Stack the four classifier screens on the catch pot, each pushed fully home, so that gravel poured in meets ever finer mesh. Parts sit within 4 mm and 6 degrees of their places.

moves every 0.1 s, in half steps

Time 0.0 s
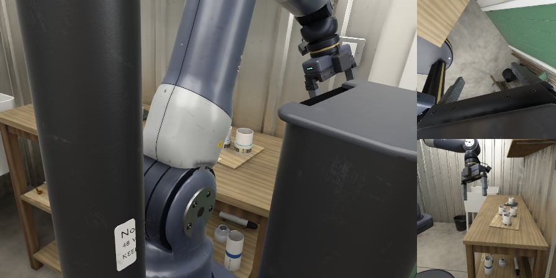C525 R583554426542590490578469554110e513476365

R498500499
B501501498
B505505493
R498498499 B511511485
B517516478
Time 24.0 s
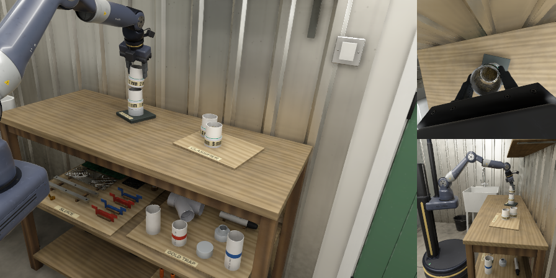C525 R436578564498593537595514470055e408502465

R499508497
R501508498
R501510498
R501510498
R501508498
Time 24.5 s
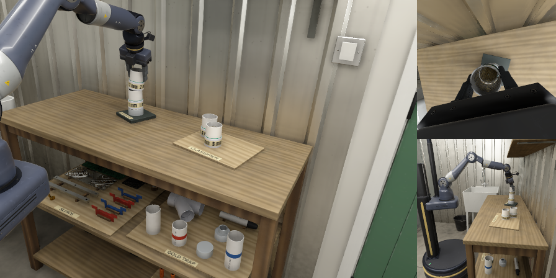C525 R436581564498593537595514470055e409503466

R498506499
R496502498
R494500500
R494498500
R496500500
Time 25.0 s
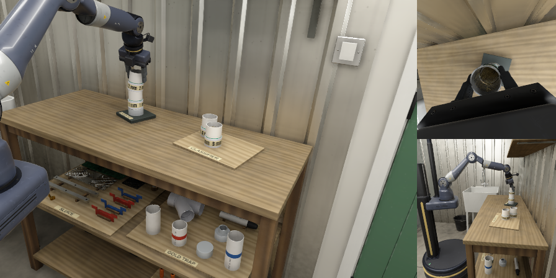C525 R435582564498593537595514471055e408503466

hold
R498502499501500498500
R496502498500500494500
R496504498498500490500
R498506499498500490500
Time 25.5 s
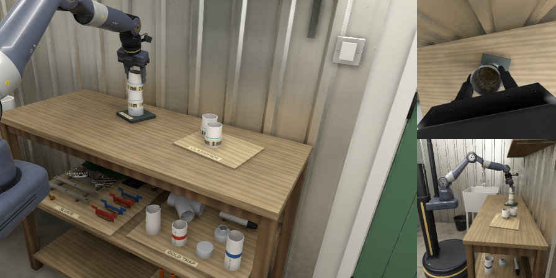C525 R434583564502593536595509470055e407503466

R498510499498500490500
R497510497496500490500
R499508497496500490500
R501508498499500493500
R499510497
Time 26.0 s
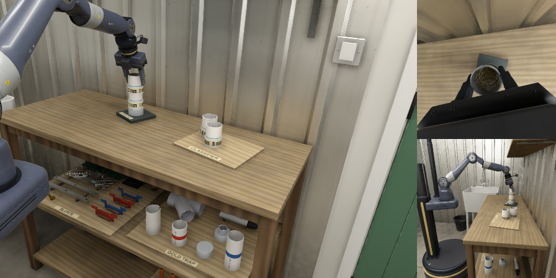C525 R434586564510594534596500470055e405504468

R499510497
R499510497
R501508498
R501508498
R501510498
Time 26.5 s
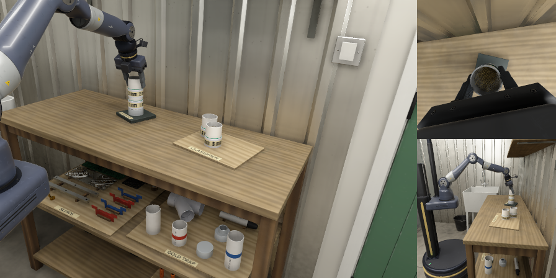C525 R434589564511593534596500470055e405505468

R499510497
R499512497
R499516497
R499522497
R499526497
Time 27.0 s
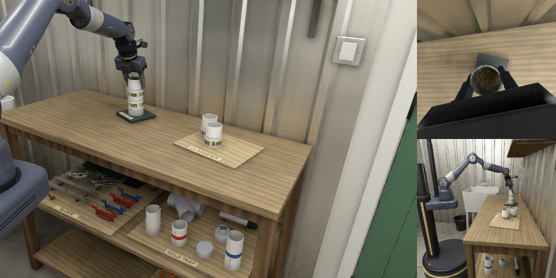C525 R434590564511593534596500470055e405505469

R501500498
hold
hold
hold
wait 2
R499500497500500500523
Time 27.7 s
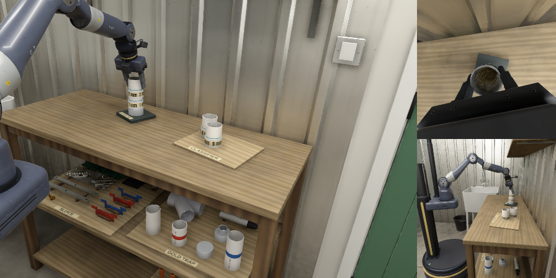C525 R434590564511593534596500470055e405505469

hold
hold
hold
hold
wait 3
R500490496
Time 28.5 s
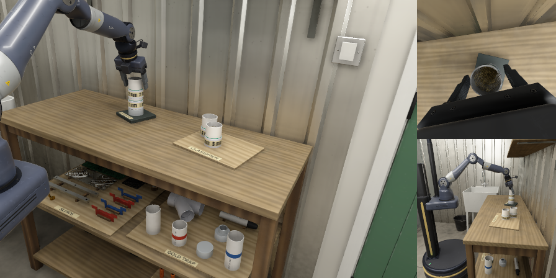C525 R434590564511594534596500470078e405505469

R498470490
R499446482
R503426473500502500500
R518422462503506499500
R552448452503508497500
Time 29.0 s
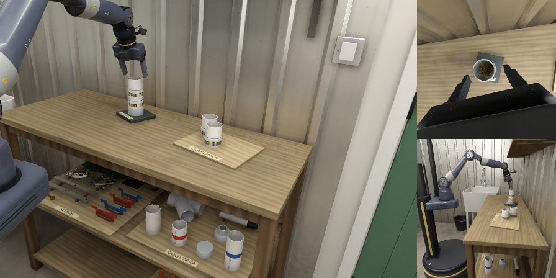C525 R435575559512593535595500469078e404496461

R584478444503510497500
R597498445505510498500
R597508445505510498500
R596520447505510498500
R597526449505510498500
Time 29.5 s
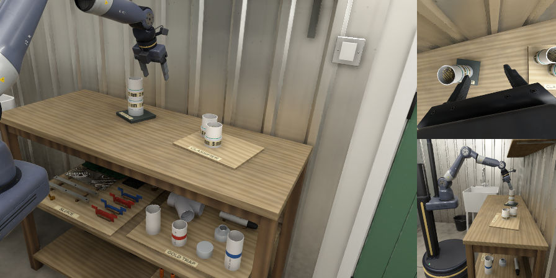C525 R460575545517591537592500460078e413493453

R597534449503510497500
R594536452503510497500
R593538454506510496500
R595540455506512496500
R593542454505512498500
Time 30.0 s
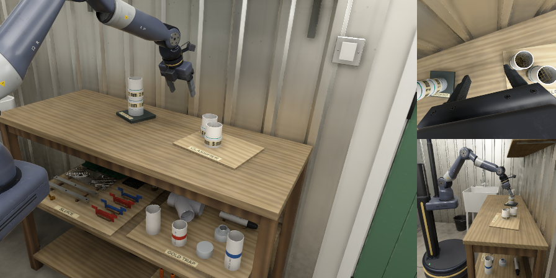C525 R487585532523589540587500451078e425497450

R590538455505510498500
R582534458504508495500
R568528466503508497500
R553522472503506497500
R536514480503504499500
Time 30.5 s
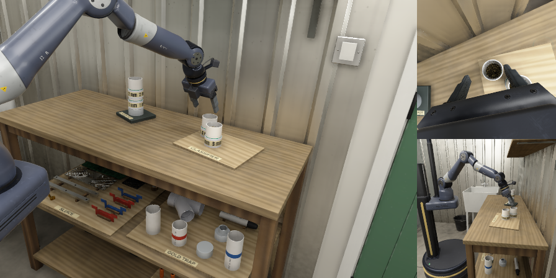C525 R506594523527587541583500445078e436504448

R517506490
hold
hold
hold
hold
R496498498
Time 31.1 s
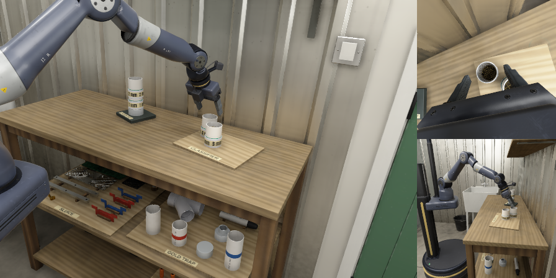C525 R510595522528587541583500444078e438506447

hold
hold
R500516504501500498500
R504534510
R507548514
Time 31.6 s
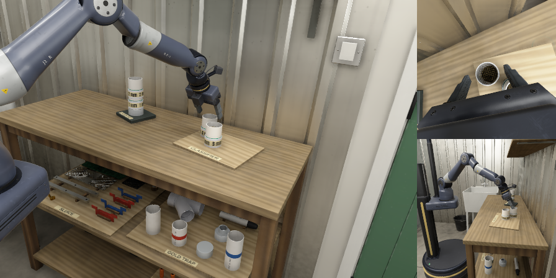C525 R511600523528587541583500444078e439508449

R507552514
R506542511
R504530506
R501514503
hold
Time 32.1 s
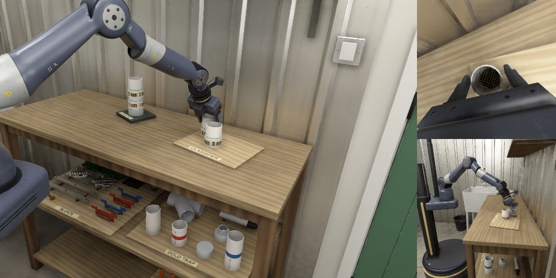C525 R512609526528587541583500444078e442515452

hold
hold
R499498497500500500460
R499498497500500500460
R499498497501500498460
R498498499501500498460
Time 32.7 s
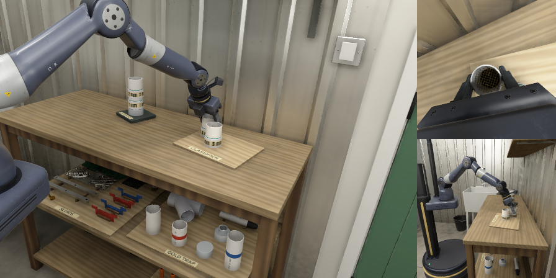C525 R512609526529586542583499444055e442515452

R498498499500500500460
R498498499500500500490
R499498497500500500490
R499498497500500500490
R498496499
R498492499
R498480499
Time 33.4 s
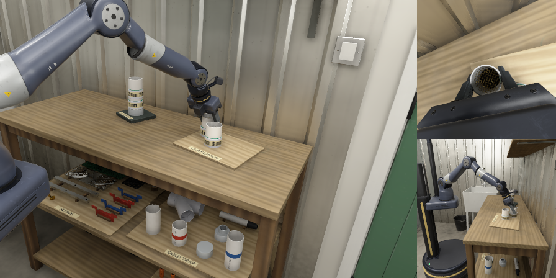C525 R512609526529586541583500444054e442515452

R498464499
R490442502
R476420510
R456416523501496503500
R433426535503492503500
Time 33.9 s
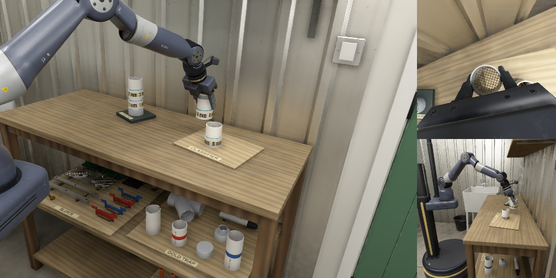C525 R505591530527586543584501445054e436506450

R420438542502490505500
R410440545502488505500
R410444545502488505500
R412446546502488505500
R412446546502488505500
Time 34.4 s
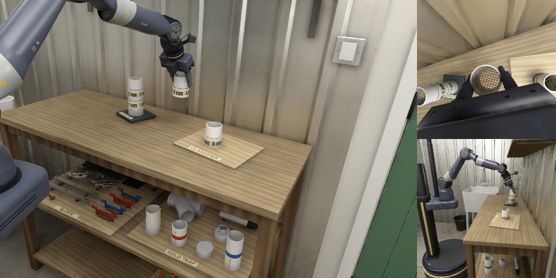C525 R483577541519587546589505454054e424497451

R412446546502490505500
R412448546504490506500
R407452546504488506500
R404460549502488505500
R403474551502488505500
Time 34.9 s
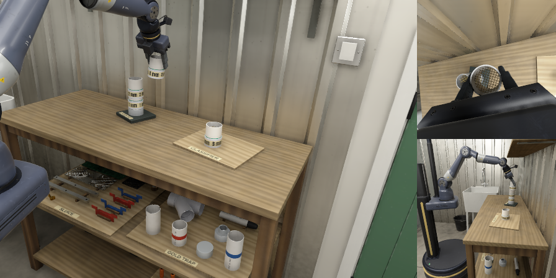C525 R456564555509586550593510464054e413493453

R409486547502488505500
R418494542503490503500
R434500533503494503500
R451504525
R470504514
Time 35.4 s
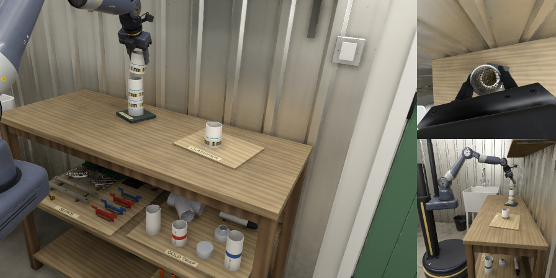C525 R437564565504586551594514470054e406494457

hold
hold
hold
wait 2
R502498496
hold
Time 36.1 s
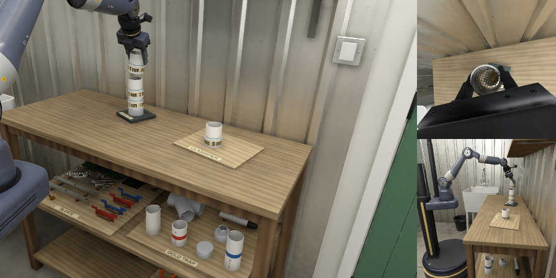C525 R437564565504586551594514470054e406494458

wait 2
R499500497
R499504497
R499508497
R500510496
R502510496
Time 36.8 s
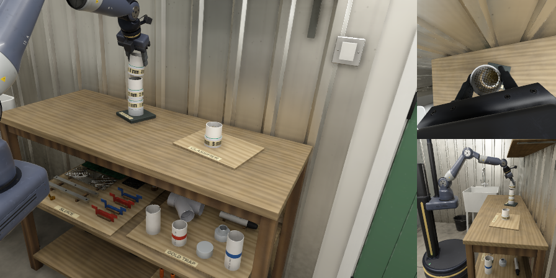C525 R437565565504586551594514470054e406494458

R501508498
R499508497
R499508497
R499508497502500501500
R501510498
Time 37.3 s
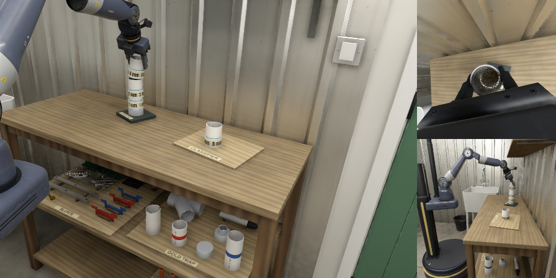C525 R436569565504586552594514470054e406495458

R499506497
R496502498
R494500500
R494500500
hold
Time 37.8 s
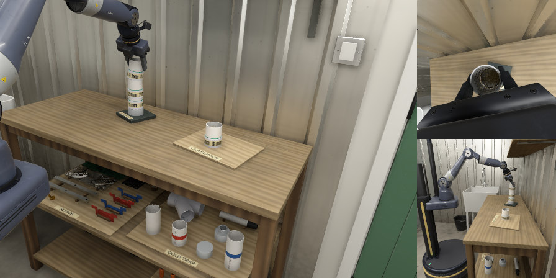C525 R436570565503585552594514470054e406495459

hold
R499500497499500497500
R498502499498500495500
R496504498497500492500
R498506499498500490500
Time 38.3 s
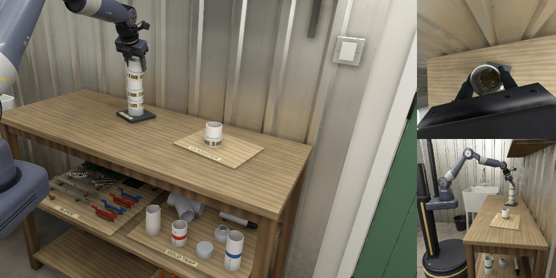C525 R435571565507586551595510470054e405495459

R499508497498500488500
R497510497496500490500
R496508498496500490500
R498508499497500492500
R499510497
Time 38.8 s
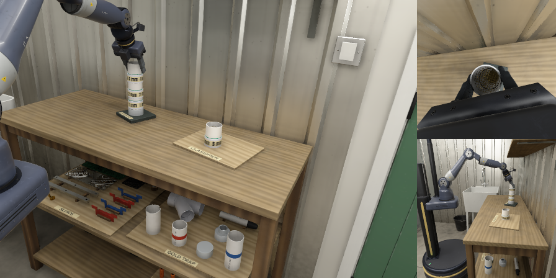C525 R435574565514586548595501470054e403496461

R500510496
R499508497
R499508497
R499508497
R501508498
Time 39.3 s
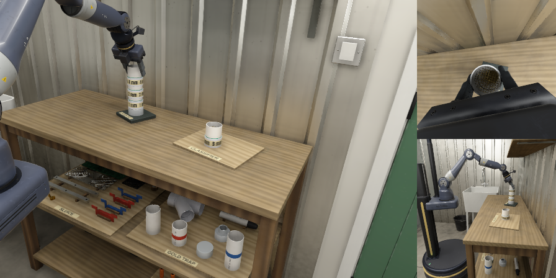C525 R434577565515587548595500470054e403496461

R501510498
R501510498
R500512496
R500518496
R500522496
R499524497
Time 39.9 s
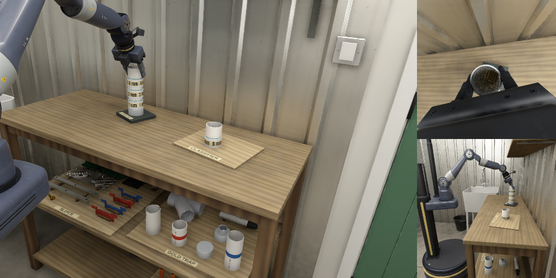C525 R434578565515586549595500470054e403497462

R501500498500500500500
hold
hold
hold
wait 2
R499500497500500500523
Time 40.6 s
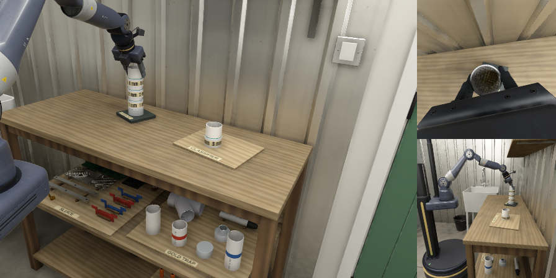C525 R435578565515586548595500470055e403496461

hold
hold
hold
hold
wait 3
R500492496
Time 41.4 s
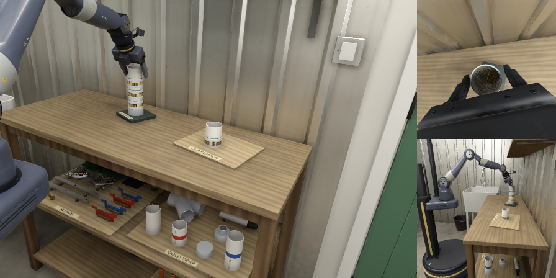C525 R434578565515586548595500470077e403496462

R496474488
R496452479
R499432467
R511432457500504500500
R540456445501510498500
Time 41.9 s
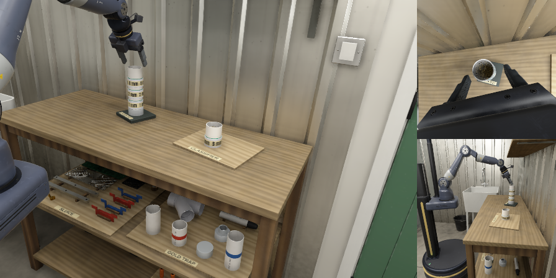C525 R436564557516586548595500468077e401489454

R567482437503516499500
R582498434503516499500
R583506435503516497500
R580516438503518497500
R579524440503518497500
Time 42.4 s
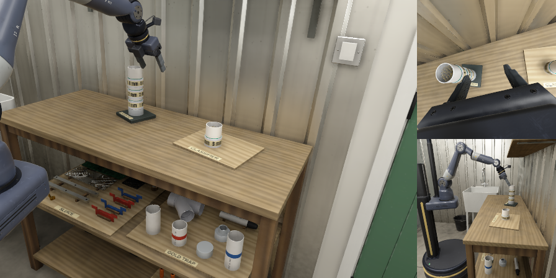C525 R458566541525584548588500453077e406484444

R580530442503516497500
R580534442503516497500
R579538446503518497500
R580542444503518497500
R577542445503516497500
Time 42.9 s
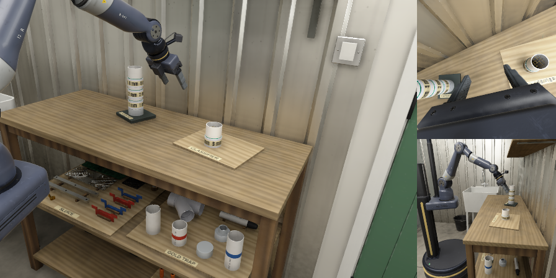C525 R480576526534582546580500440077e414485441

R577540445502518496500
R577540445502518496500
R577542445504518495500
R578542444504518495500
R574540446503516497500
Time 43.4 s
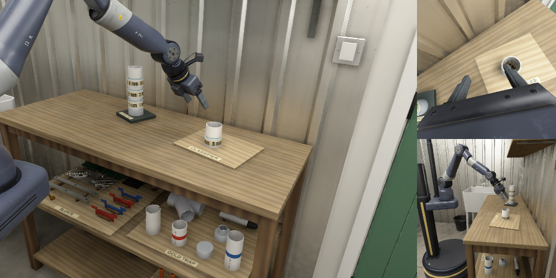C525 R499587513543580542570499429077e425490440

R568536450503514497500
R558530459503512497500
R546522467501510498500
R531514478501508498500
R514506488
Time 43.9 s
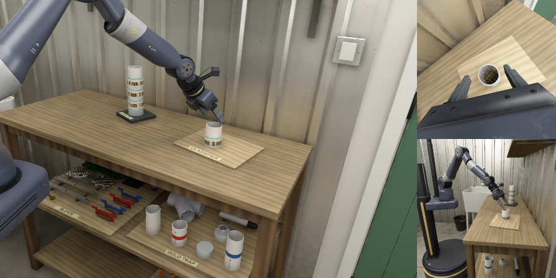C525 R514595503549578539562500422077e434496439

hold
hold
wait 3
R497498501
hold
hold
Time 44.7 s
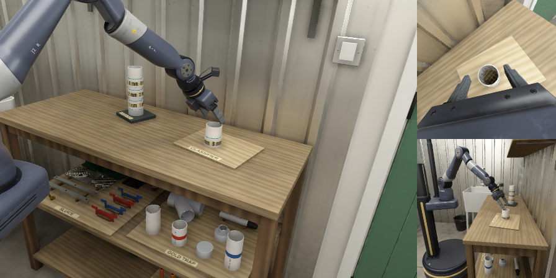C525 R514595503549578539562500422077e434496439

R504516502
R508536506
R511550509
R511554509502502501500
R510544508
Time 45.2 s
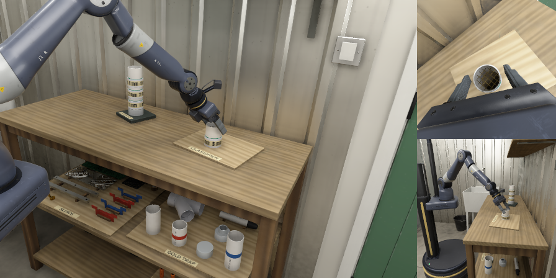C525 R517606506549578539562501421077e439503443

R507530505
R502516501
hold
hold
R498498499500500500460
R498498499500500500460
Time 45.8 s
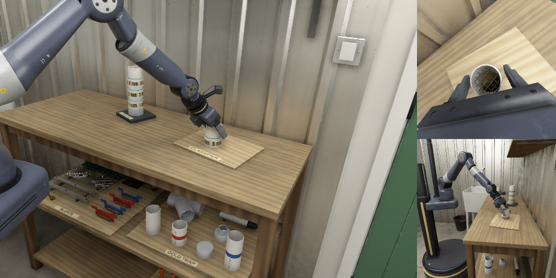C525 R517609506549578539562501421072e440506444

R498498499500500500460
R498498499500500500460
R500498500500500500460
R501498498500500500490
R499498497500500500490
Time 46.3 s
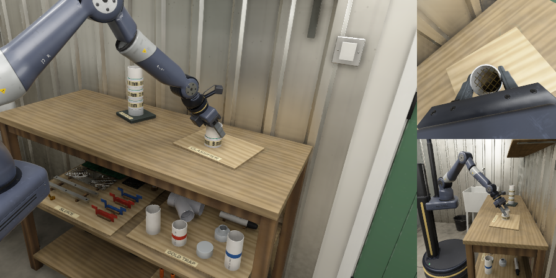C525 R518609506549578539562501421054e441506444

R498498499500500500490
R498498499
R498494499
R499488497
R498474499
R497456501
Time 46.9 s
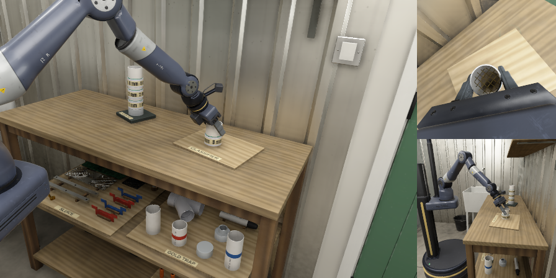C525 R517608506549578539562501421054e440504444

R486434507
R473420517500498500500
R456420534500492500500
R440432544501486503500
R428440552503484503500
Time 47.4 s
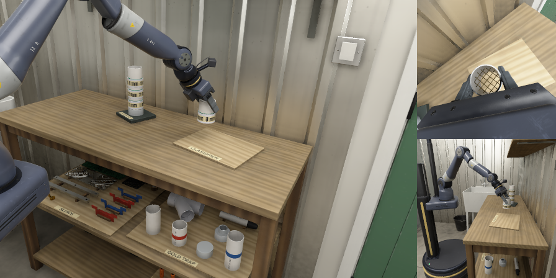C525 R508588513546578542566501425054e430494441

R425444555503482503500
R425446555503480503500
R427444556503480503500
R424444557503480503500
R422444556504480506500
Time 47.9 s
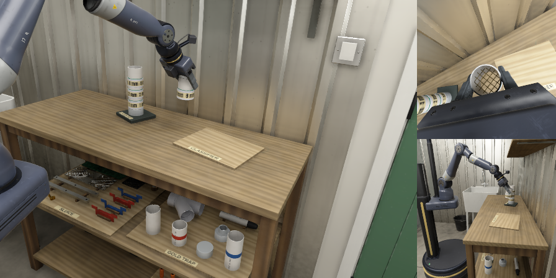C525 R488573528536578551578505438054e419488441

R425446555504482506500
R425444555503482503500
R422444556503480503500
R423446555503480503500
R425452555503480503500
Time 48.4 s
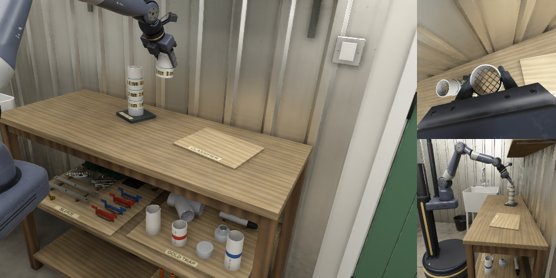C525 R469560542524578557587509451054e411485442

R419458559503480503500
R416470560502482505500
R416482560502482505500
R426492554503484503500
R438498546504488502500
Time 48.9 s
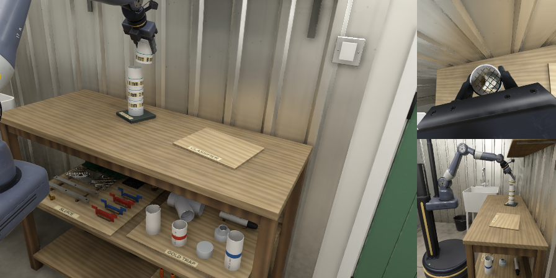C525 R445551560510578562594513468054e405486448

R451502534
R467502523502498501500
R482502512
R495500502
hold
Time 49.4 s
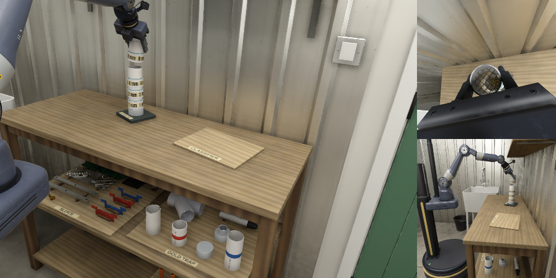C525 R437552566508577563595514471054e403488451

hold
hold
hold
R502498496
hold
R502498496
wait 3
R499500497
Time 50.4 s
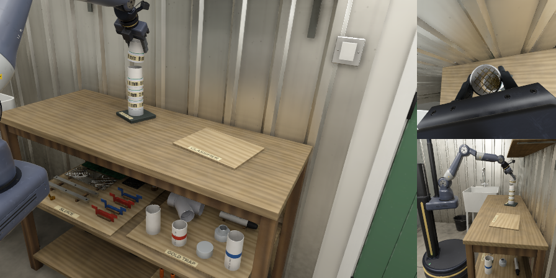C525 R437552566508577563595514471054e403488451

R499504497
R499508497
R500510496
R500510496
R501510498
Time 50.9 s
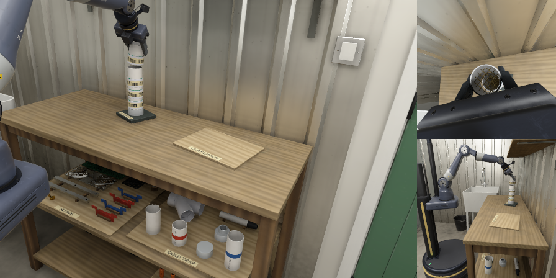C525 R437555565508577563595514471054e403488451

R501510498
R499508497
R499508497
R499510497
R499508497
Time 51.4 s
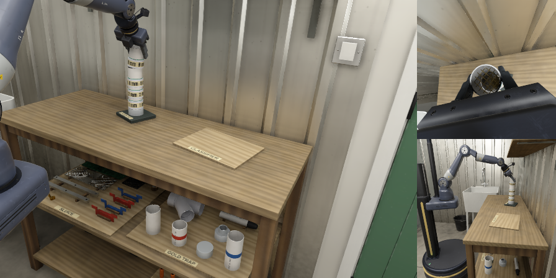C525 R437558565508577563595514471054e404489452

R496502498
R494498500
R494498500
hold
R498500499
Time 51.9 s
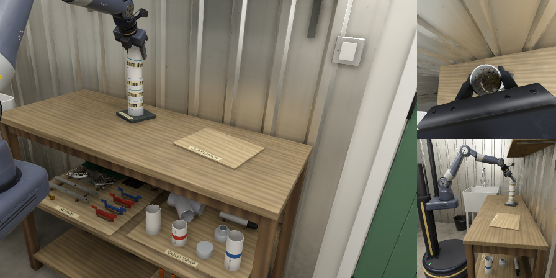C525 R436559566508577563595514471054e403489452

R498500499499500497500
R498502499496500494500
R497504497497500492500
R497508497498500490500
R498508499496500488500
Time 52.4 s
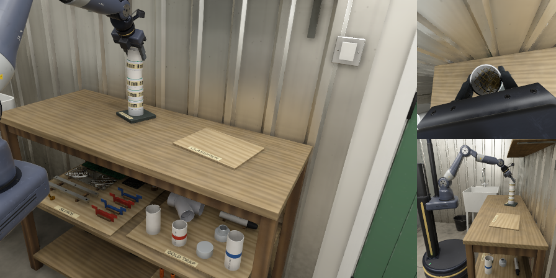C525 R435561566513578561595507471054e402489453

R498508499496500488500
R498508499498500490500
R499508497498500495500
R499510497499500497500
R499510497
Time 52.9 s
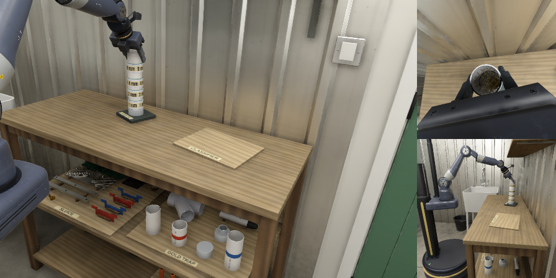C525 R435563566518578560596500471054e401490454

R499510497
R501510498
R501510498
R501510498
R499508497
